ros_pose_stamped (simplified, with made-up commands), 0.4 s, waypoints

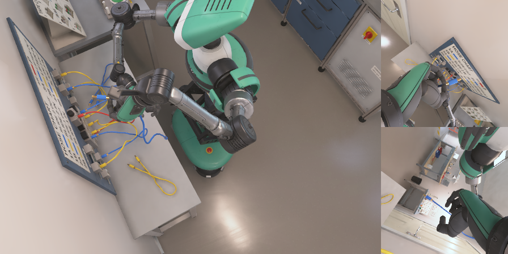R 385 106 1103, 36 89 -29, -93 38 0, 15, tips 18 26 106, 17 68 108, 7 43 74, -10 40 66, -21 39 60. L 466 175 1483, 29 -87 -40, -50 -49 71, 0, tips 17 -40 106, 20 -53 108, 6 -46 62, -10 -43 56, -22 -42 51. Base. Camera 428 619 2209, -15 -33 -93, -88 47 -2
right_pose: {position: {x: 0.3853, y: 0.1063, z: 1.1029}, orientation: {x: -0.447, y: 0.666, z: 0.333, w: 0.495}}
right_gripper: {position: 0.0145}
right_thumb: {thumb_x: 0.0177, thumb_y: 0.0262, thumb_z: 0.1062}
right_index: {index_x: 0.0173, index_y: 0.0679, index_z: 0.1077}
right_middle: {middle_x: 0.0066, middle_y: 0.0434, middle_z: 0.0742}
right_ring: {ring_x: -0.0095, ring_y: 0.0400, ring_z: 0.0662}
right_little: {little_x: -0.0210, little_y: 0.0388, little_z: 0.0599}
left_pose: {position: {x: 0.4661, y: 0.1755, z: 1.4829}, orientation: {x: 0.824, y: -0.150, z: 0.262, w: 0.480}}
left_gripper: {position: 0.0000}
left_thumb: {thumb_x: 0.0170, thumb_y: -0.0397, thumb_z: 0.1063}
left_index: {index_x: 0.0197, index_y: -0.0535, index_z: 0.1082}
left_middle: {middle_x: 0.0065, middle_y: -0.0457, middle_z: 0.0621}
left_ring: {ring_x: -0.0100, ring_y: -0.0430, ring_z: 0.0557}
left_little: {little_x: -0.0223, little_y: -0.0416, little_z: 0.0509}
base: {forward: 0.0000, left: 0.0000, turn_left: 0.000}

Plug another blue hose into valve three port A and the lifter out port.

right_gripper: {position: 0.0146}
right_thumb: {thumb_x: 0.0177, thumb_y: 0.0260, thumb_z: 0.1063}
right_index: {index_x: 0.0172, index_y: 0.0672, index_z: 0.1073}
right_middle: {middle_x: 0.0066, middle_y: 0.0439, middle_z: 0.0734}
right_ring: {ring_x: -0.0096, ring_y: 0.0400, ring_z: 0.0659}
right_little: {little_x: -0.0208, little_y: 0.0387, little_z: 0.0600}
left_pose: {position: {x: 0.4660, y: 0.1755, z: 1.4829}, orientation: {x: 0.824, y: -0.150, z: 0.261, w: 0.480}}
left_gripper: {position: 0.0006}
left_thumb: {thumb_x: 0.0189, thumb_y: -0.0506, thumb_z: 0.0997}
left_index: {index_x: 0.0207, index_y: -0.0427, index_z: 0.1014}
left_middle: {middle_x: 0.0065, middle_y: -0.0461, middle_z: 0.0619}
left_ring: {ring_x: -0.0104, ring_y: -0.0435, ring_z: 0.0550}
left_little: {little_x: -0.0220, little_y: -0.0415, little_z: 0.0510}
base: {forward: 0.0001, left: 0.0001, turn_left: 0.000}
